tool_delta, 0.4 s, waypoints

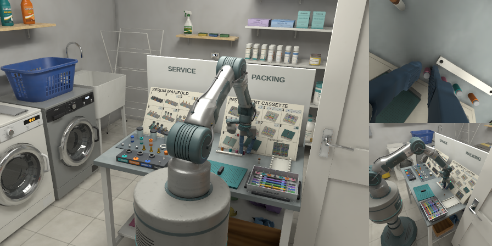R 330 768 1529, 0 100 1, -100 0 10, 19. Base. Camera 786, 1 37 93, 100 -2 0

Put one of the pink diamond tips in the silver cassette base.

R500500500500500500492 B500500500
